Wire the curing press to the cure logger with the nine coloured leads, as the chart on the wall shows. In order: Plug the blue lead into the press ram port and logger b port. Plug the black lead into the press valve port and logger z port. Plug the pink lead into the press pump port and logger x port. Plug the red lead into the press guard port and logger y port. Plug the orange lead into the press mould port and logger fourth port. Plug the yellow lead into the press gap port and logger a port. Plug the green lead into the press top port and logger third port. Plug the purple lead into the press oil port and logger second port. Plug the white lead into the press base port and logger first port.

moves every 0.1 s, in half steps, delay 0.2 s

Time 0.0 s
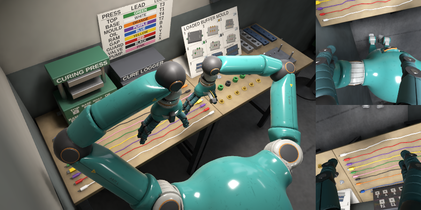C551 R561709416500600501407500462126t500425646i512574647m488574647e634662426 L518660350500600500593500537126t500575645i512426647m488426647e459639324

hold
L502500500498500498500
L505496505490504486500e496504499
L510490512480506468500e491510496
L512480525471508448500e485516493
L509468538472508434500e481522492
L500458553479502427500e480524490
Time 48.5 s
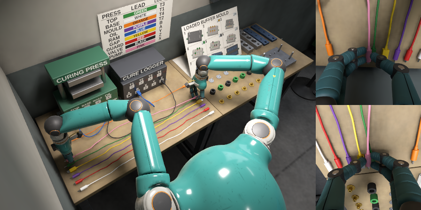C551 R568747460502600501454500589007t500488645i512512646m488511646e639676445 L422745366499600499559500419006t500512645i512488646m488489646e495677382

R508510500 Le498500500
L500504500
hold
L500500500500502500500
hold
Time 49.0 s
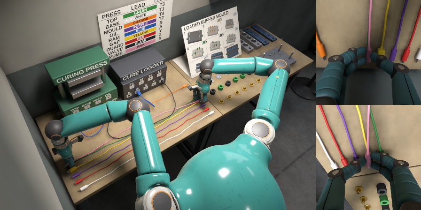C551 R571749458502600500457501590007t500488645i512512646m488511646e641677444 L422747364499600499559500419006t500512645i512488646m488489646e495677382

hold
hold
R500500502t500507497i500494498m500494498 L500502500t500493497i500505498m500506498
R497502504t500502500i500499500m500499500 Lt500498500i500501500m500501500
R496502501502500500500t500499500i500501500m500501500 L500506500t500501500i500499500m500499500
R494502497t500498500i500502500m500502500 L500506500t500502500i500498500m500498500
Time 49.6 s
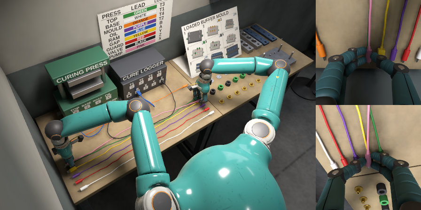C551 R571749459502600500457501590007t500487645i512512646m488512647e641677444 L422747364499600499558500418007t500512645i512488646m488489646e495677382

R493504495t500497500i500503500m500503500
R491506494502498498500t500498500
Rm500502500
L500502500
Rm500502500
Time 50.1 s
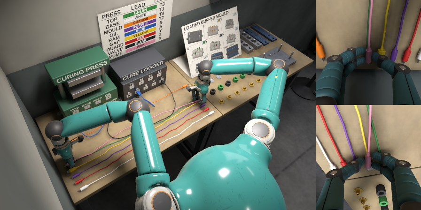C551 R569749458503600502456499590013t500484645i512515647m488513646e640677445 L422747364499600499558500418011t500515645i512486646m488487647e495678382

hold
hold
R496500497498500500500t500499500
R495500495 Lt500500499
hold
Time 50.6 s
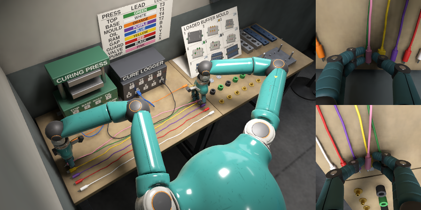C551 R569750458503600502456499590015t500484645i512516647m488516646e639677445 L422748364499600499558500418011t500515645i512486646m488487647e495678382

hold
hold
hold
Rt500504500i500496500m500496500 Lt500498501i500504500m500504500
Rt500505500i500495500m500495500 Li500505500m500505500
Rt500505500i500495500 Lt500502501m500505500
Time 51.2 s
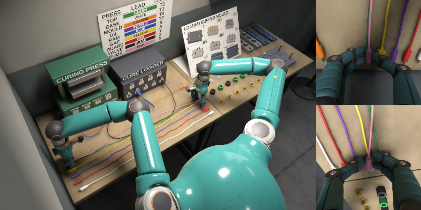C551 R568750457503600501456500590016t500483645i512516647m488516646e639677445 L422748364499600499558500418012t500515644i512486646m488487647e495678382

Rt500505500i500495500m500495500 Lt500496499i500502499m500503499
Rt500504499i500497499m500497499 Lt500487494i500508496m500508496
Rt500512494i500491496m500490496 Lt500477489i500513493m500513493
Rt500522489i500482492m500482492 Lt500477488i500516493m500516492
Rt500524487i500480491m500480491 Li500516493m500517492
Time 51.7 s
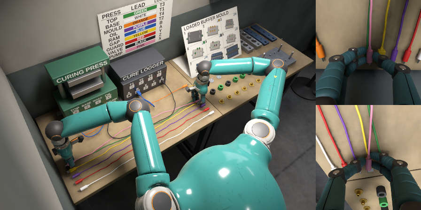C551 R568749457503600501456500590008t500487646i512511647m488513647e639677445 L422748364499600499558500418009t500515645i512489646m488490647e495678382

R500498500i500481491 L500498500
R498482500 L500484500i500517492
R496468501500498502500 L502472502
R485466501500490502500 L506466513500506500500
R475472503500480500500 L514470525500516500500
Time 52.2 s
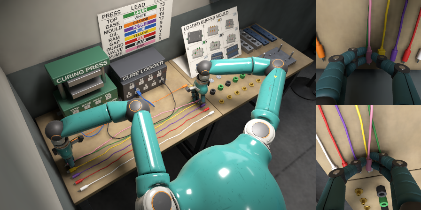C551 R568748457503600501456500590005t500489645i512510647m488512647e639677445 L422747364499600499558499418006t500513644i512489646m488490646e495677382

R465480503500470500500e466490510 L520478536500524500500
R458484506500466500500 L526486546500528500500
R456486506500464500500 L529488550500530502500e538488503
R456488504500462500500 L529488552502532502500
R455490503500462500500 L531488553502534500500
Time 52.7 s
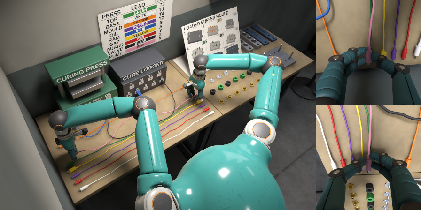C551 R561741458502600502439500580005t500489645i512510647m488512647e633674447 L426740371498600499544500410006t500513644i512489646m488490646e501674382

R453492503500462500500 L531492553500534500500
R455494503500462502500 L531492553500532500500
R457496502500464502500 L533494551502532500500
R457496502500464500500 L535496551502532500500
R455496502502464500500e456498504 L535498551502532500500
